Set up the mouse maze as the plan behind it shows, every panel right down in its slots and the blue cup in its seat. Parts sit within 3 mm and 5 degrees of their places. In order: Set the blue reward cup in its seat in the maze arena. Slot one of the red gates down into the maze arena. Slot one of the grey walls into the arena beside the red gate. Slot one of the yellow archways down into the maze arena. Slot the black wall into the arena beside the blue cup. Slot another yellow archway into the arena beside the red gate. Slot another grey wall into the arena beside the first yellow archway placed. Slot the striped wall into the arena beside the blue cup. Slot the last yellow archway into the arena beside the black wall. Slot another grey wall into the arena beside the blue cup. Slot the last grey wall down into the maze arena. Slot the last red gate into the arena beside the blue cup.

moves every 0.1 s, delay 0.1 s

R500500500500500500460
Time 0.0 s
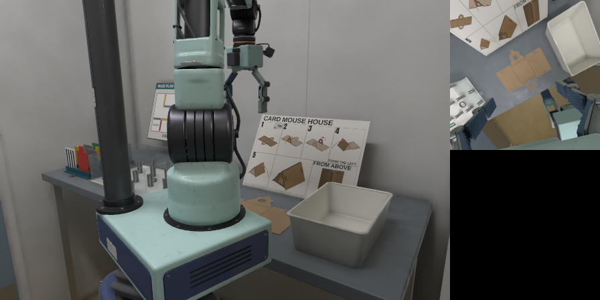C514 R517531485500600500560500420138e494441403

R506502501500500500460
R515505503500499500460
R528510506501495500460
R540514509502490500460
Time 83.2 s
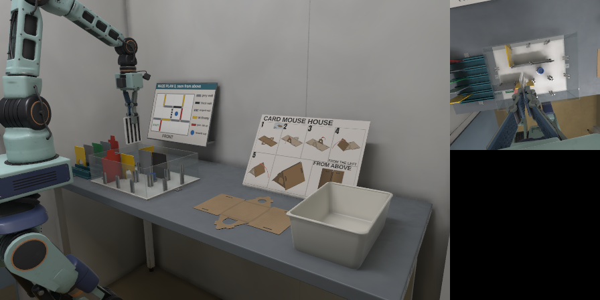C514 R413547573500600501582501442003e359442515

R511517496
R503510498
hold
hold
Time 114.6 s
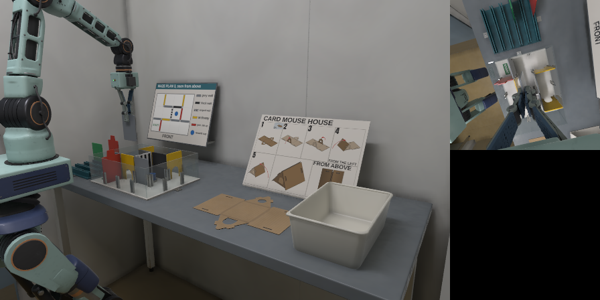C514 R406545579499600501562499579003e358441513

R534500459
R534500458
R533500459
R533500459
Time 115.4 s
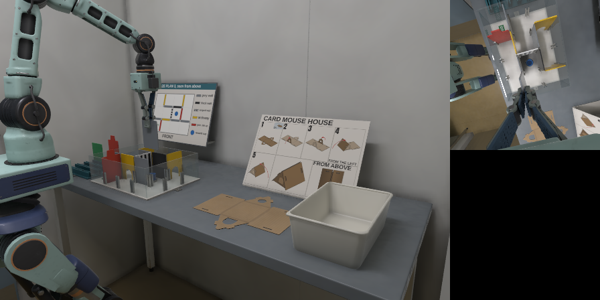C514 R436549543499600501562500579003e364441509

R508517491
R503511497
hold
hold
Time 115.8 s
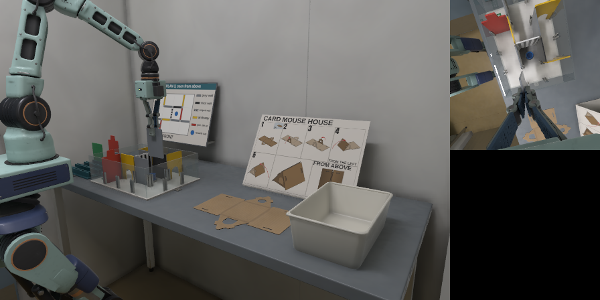C514 R437553541500600501562500579003e366442512

hold
hold
R500504500
R500509500
R500518500
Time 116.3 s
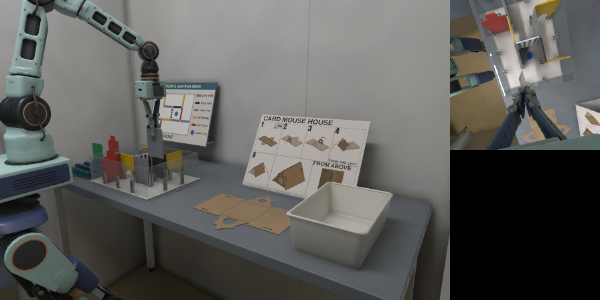C514 R437554541500600501562500579003e366442513

R500525500
R500531500
R500533500
R500527500
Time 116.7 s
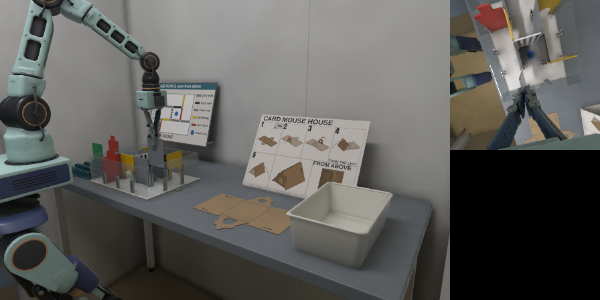C514 R437568541499600500562500579003e371445519

R500519499
R499516499
R500518500
R500522500
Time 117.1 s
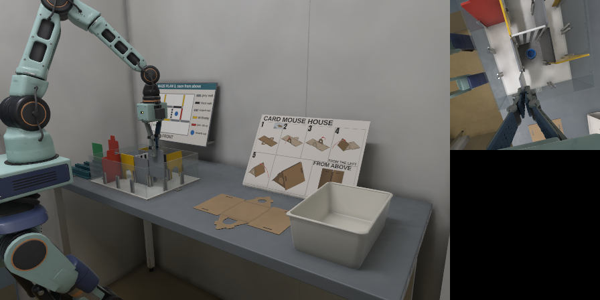C514 R437575541500600501562499579003e375447523

R500524500
R500519500
R500512500
R500505500
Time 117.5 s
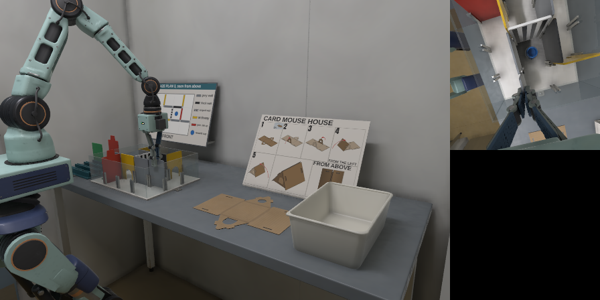C514 R437584541500600500562500579003e379450527

hold
hold
R500501499500500501513
hold
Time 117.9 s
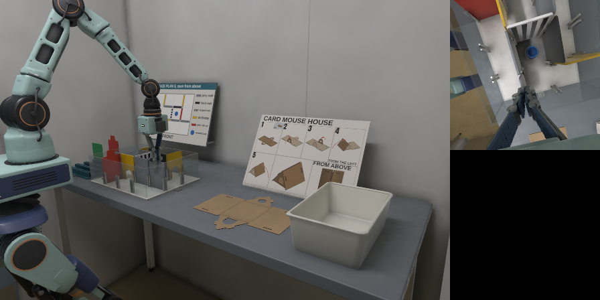C514 R437584541500600500562500579003e379450527

hold
hold
hold
hold
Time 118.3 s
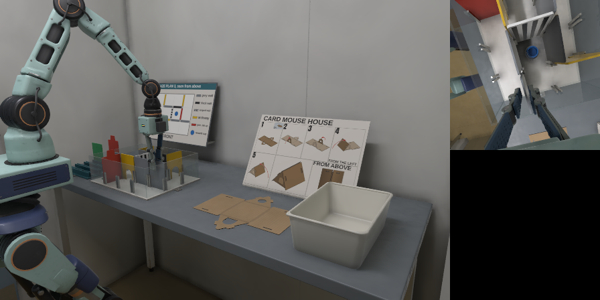C514 R437585541499600500562500579019e380450527

hold
hold
R500489500e491496498
R499476501
R497462505
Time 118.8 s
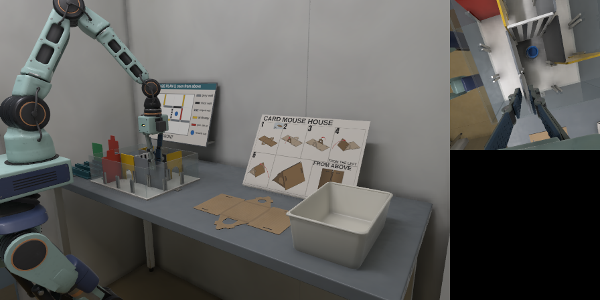C514 R437580541499600501562500579019e377449525

R494456509
R485464522
R476477536
R471489544
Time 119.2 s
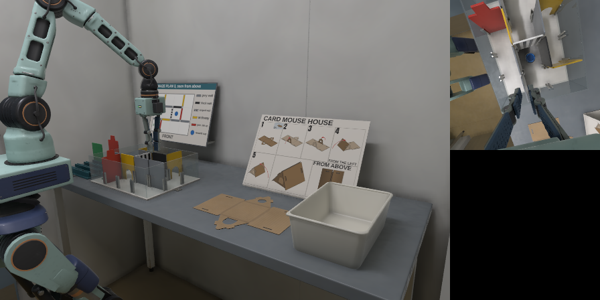C514 R433566548500600501562500579019e367444518

R469496546500500500500
R469500545
R469500545
R469500544e491503516
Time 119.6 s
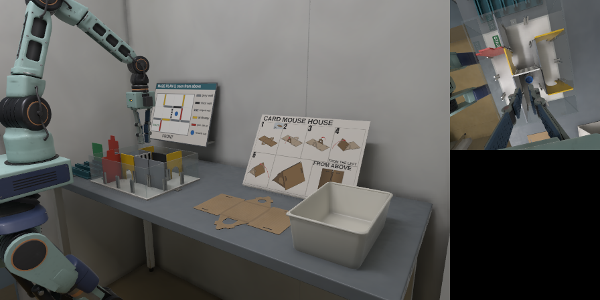C514 R419564567500600500562500579019e363444522

R469500544e490504518
R469500546
R470500545
R469501545
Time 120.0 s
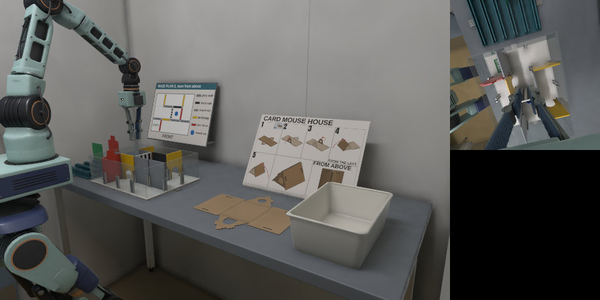C514 R405564587500600500562500579019e359447530

R469501545
R470500545
R469500546
R468500546e488515525
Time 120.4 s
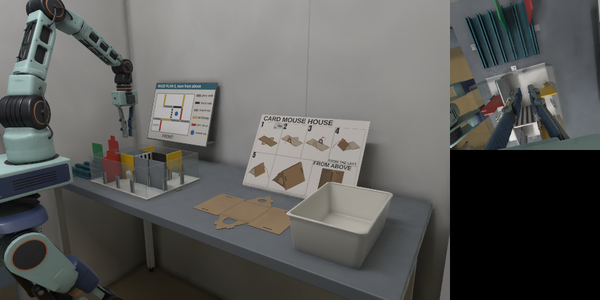C514 R392564606499600500562500579019e355451540

R469500545e487516525
R469500545e488517526
R469501545
R470501545
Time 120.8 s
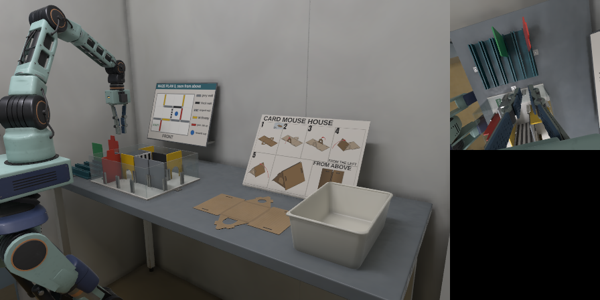C514 R376564628499600500562500579019e350459552

R469500545
R469501544
R472503541
R479505532
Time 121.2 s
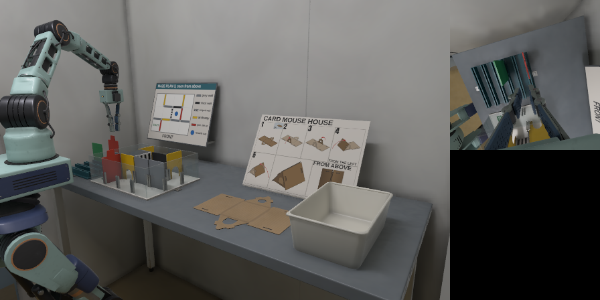C514 R362564647499600500562501579019e346471564

R487506520
R494504509
hold
R500499500
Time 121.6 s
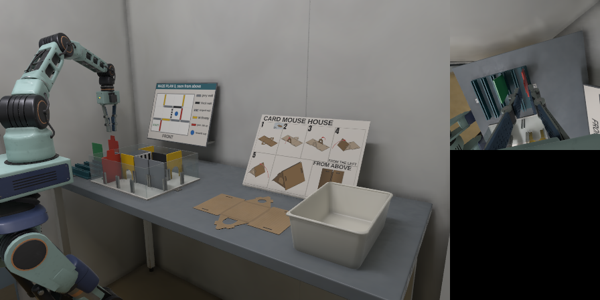C514 R359566652499600500562500579019e345476567

hold
hold
hold
R500508501
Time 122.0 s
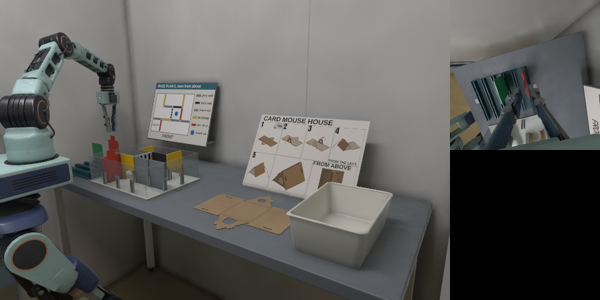C514 R359566652499600501562500579019e345476567

R500516501
R500523500
R500525499e496509506
R500522499
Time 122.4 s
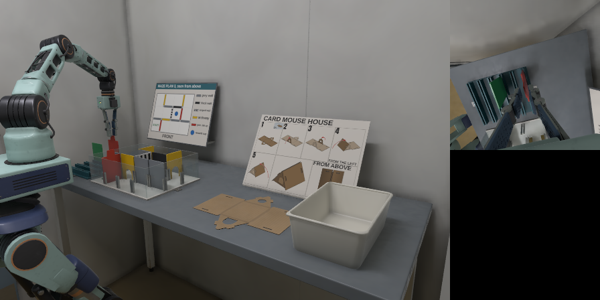C514 R359576652499600500562500579019e345479569

R500516500
R500508500
hold
hold
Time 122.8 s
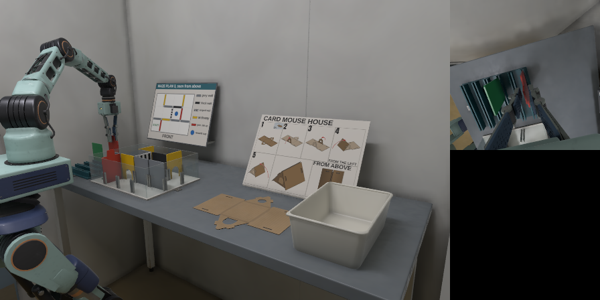C514 R359579652499600501562500579019e344480570

R500499500500500500481
hold
R500500500
hold
hold
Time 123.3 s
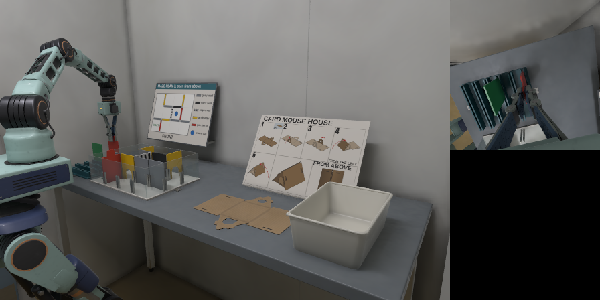C514 R359579652499600501562500579003e344480570

hold
hold
hold
R500490500
R500478500
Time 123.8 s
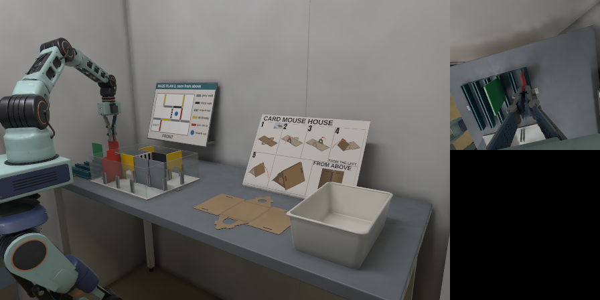C514 R359579652499600500562500579003e344480570

R500462500
R500452500
R500446501
R501447499
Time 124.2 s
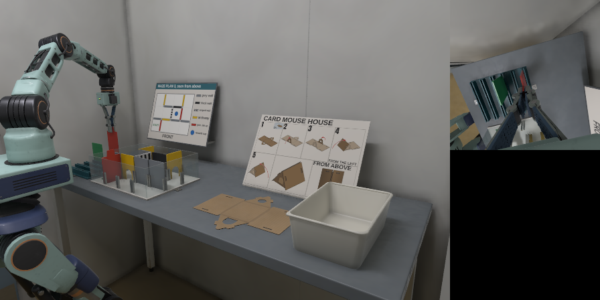C514 R359561652499600501562500579003e346474566

R506450493499503500500
R513455484499506500500
R522470473500511500500
R528486464500516500500e500471471
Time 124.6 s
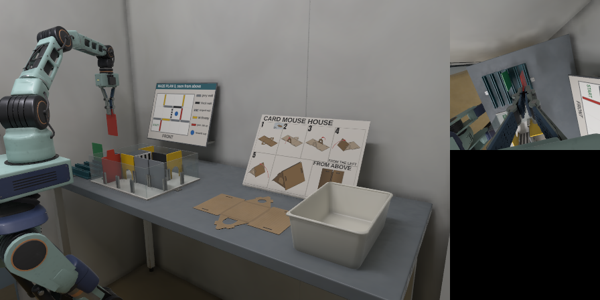C514 R364540646499600501569500573003e348466559

R530496461500519500500
R530499461499519500500
R530500462499519500500
R530500463499519500500
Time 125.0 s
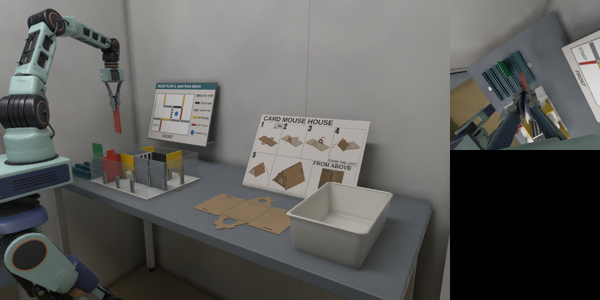C514 R377539629499600501586500551003e349456547

R531499461499519500500
R530499462499518499500
R529500463499519499500
R529500463500519500500
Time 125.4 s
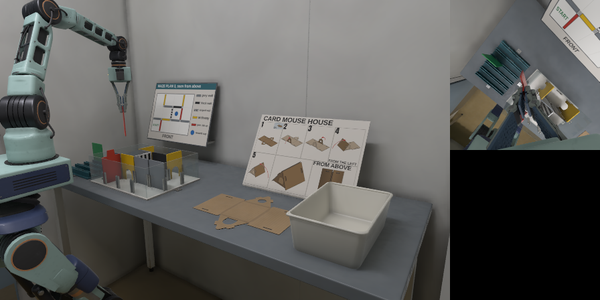C514 R391539613500600501597500524003e352449536

R531499462500519500500e503491481
R530499462499519500500
R528500463499519500500
R530500463499518500500
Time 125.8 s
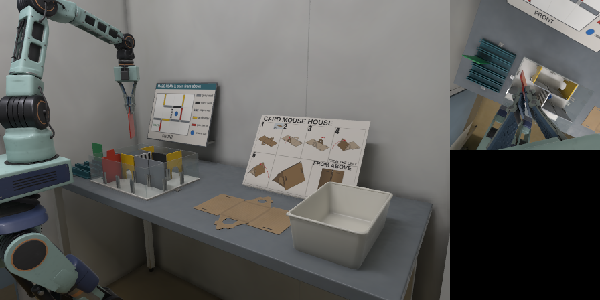C514 R402539599499600501600501499003e354445528

R531499461500519500500
R529499462500519500500
R529500463499518499500
R531500462499519499500
